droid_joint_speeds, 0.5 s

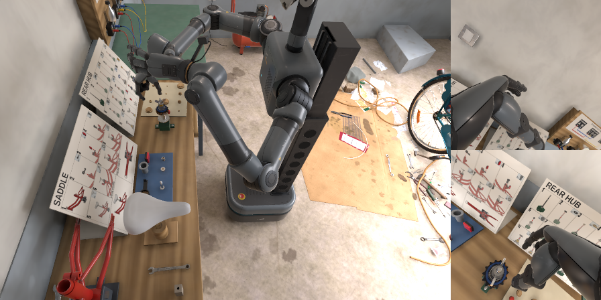R joints 78 50 -70 99 72 -67 61, 630 -31 980, -21 13 -97, 97 18 -19, 40, tips 17 6 124, 27 81 125, 6 44 75, -13 41 67. L joints 32 59 15 115 -105 57 -96, 548 170 1321, 39 -91 -16, -92 -38 -9, 96, tips 17 13 122, 29 -106 123, 6 -107 125, -18 -107 121. Torso joints 619. Base. Camera 404 876 1754, -9 -60 -79, -100 6 7

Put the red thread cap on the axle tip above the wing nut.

[-0.49, 0.37, 0.01, 0.29, -0.08, 0.59, 0.00, 0.82, 0.000, 0.025, 0.000, -0.001, -0.022, 0.000, 0.000, 0.000, 0.000, 0.000, 0.000, 0.000, 0.00, 0.00, 0.00, 0.00, 0.00, 0.00, 0.00, 0.00, 0.000, 0.000, 0.000, 0.000, 0.000, 0.000, 0.000, 0.000, 0.000, 0.000, 0.000, 0.000, -0.002, 0.000, 0.000, 0.000]
